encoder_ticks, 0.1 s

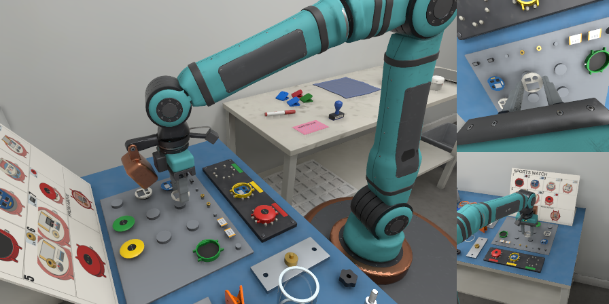R joints 2 3 107 0 70 -14, 670 -23 862, 1 0 -100, -20 98 0, 39. Camera 707 527 1302, -23 -82 -53, -96 29 -3
2074,2079,3266,2050,2839,1891,39

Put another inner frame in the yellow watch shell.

2080,1996,3356,2050,2835,1885,36
